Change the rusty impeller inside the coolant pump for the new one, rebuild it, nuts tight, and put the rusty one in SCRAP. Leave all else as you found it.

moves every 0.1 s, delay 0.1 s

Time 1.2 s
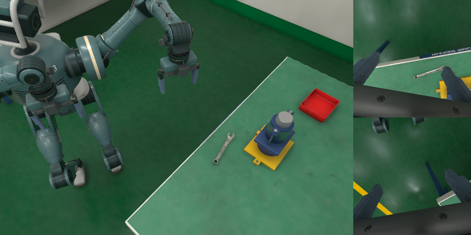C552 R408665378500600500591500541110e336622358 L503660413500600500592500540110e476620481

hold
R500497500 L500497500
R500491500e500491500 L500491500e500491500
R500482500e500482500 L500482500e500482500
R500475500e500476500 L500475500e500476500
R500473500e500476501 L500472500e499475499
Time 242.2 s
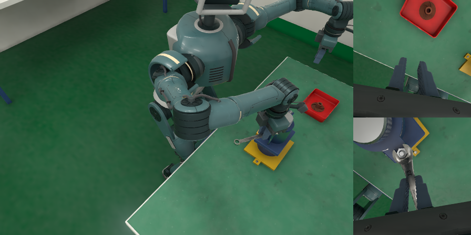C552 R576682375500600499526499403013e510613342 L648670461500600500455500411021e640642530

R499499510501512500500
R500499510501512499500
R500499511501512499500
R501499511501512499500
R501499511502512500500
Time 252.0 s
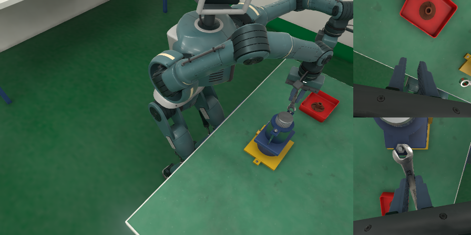C552 R612677415501600499411501546013e546595386 L648670461500600500455500411021e640642530

R462479485500473500500
R455491483500467501500
R454499483500464501500
R454501483500462501500
R455501483500461501500
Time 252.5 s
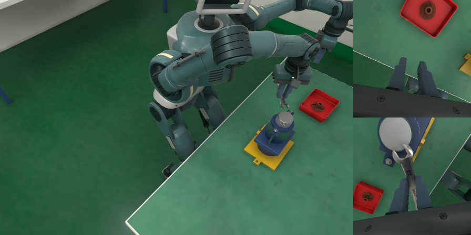C552 R592670407501600500400501494013e528590370 L648670461500600500455500411021e640642530

R456501483500460501500
R457501483499460500500
R457501483499460500500e462512471
R457501484499460501500e462514473
R459502485500460501500e464518474
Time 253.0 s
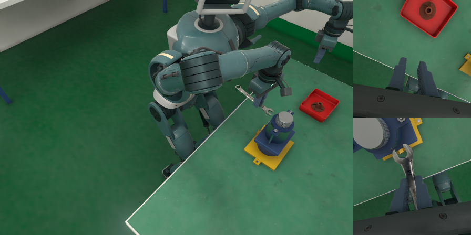C552 R569671399501600500429500430013e508596354 L648670461500600500455500411021e640642530

R463511486500459501500e469523474
R468522487500459501500e477526477
R479534492499460501500e493526480
R490541496499460500500e507525484
R497545499500460500500e517525487
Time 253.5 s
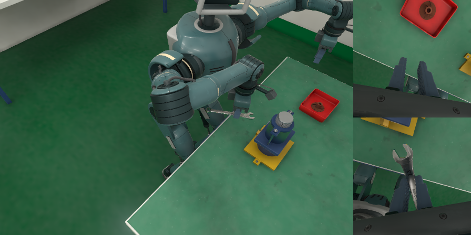C552 R553681393500600500494500400013e500609343 L647670461500600500455500411021e640642530

R500546499500460500500e519525489
R500547500500461500500
R500548500500462500500
R500549500499464500500
R500549500499466500500e523527496
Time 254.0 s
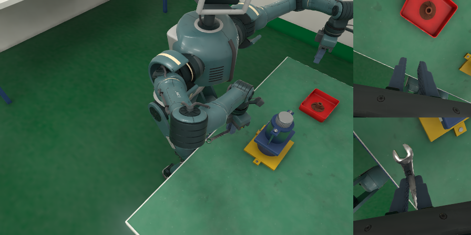C552 R553706393500600500560500420013e511623337 L648670461500600500455500411021e640642530

R500544500500472500500e520523498
R501537500500480500500
R501528499500490500500
R500519500
R500509500
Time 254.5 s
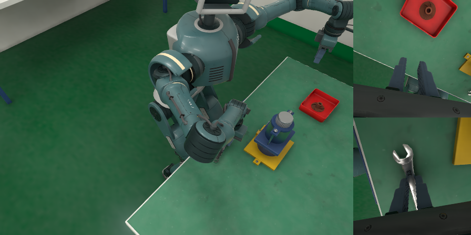C552 R553725393500600500585500447013e519634336 L648670461500600500455500411021e640642530

hold
hold
hold
R500500500500500500500
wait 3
R500500500500500500517
hold
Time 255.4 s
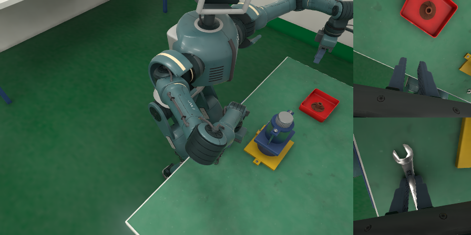C552 R553726393500600500585500447013e519634336 L648670461500600500455500411021e640642530

hold
hold
R500496500
R500487500
R500475500
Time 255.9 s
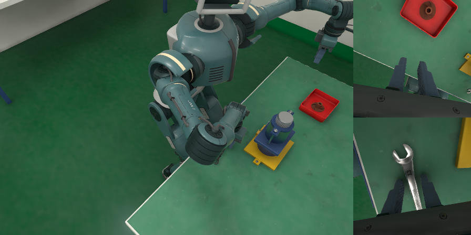C552 R553725393500600500585500447030e518633337 L648670461500600500455500411021e640642530

R500463500
R500454500
R500450500e478469505
R500452500
R499460501500500500500
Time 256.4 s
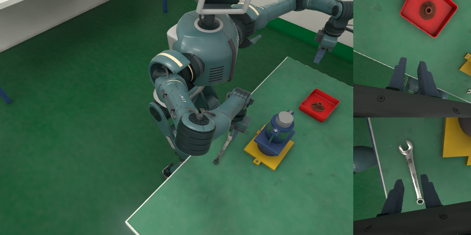C552 R553704393500600500585500447030e508619338 L648670461500600500455500411021e640642530

R499472501
R500486500
hold
hold
hold
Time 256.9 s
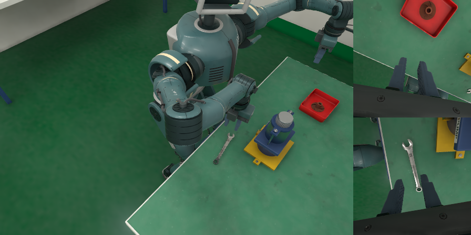C552 R553694393500600500585500447030e505616339 L648670461500600500455500411021e640642530

hold
hold
hold
hold
hold
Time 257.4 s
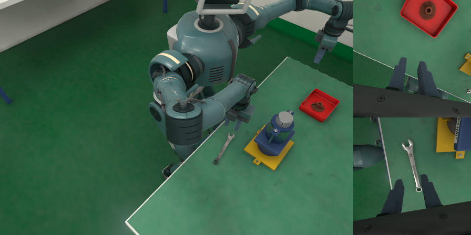C552 R553694393500600500585500447030e505616339 L648670461500600500455500411021e640642530

hold
hold
hold
hold
hold
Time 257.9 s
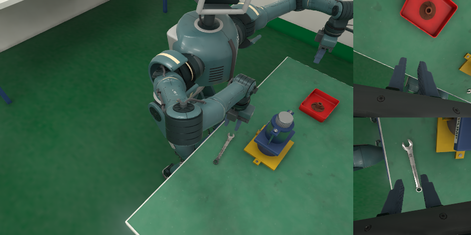C552 R553694393500600500585500447030e505616339 L648670461500600500455500411021e640642530

done
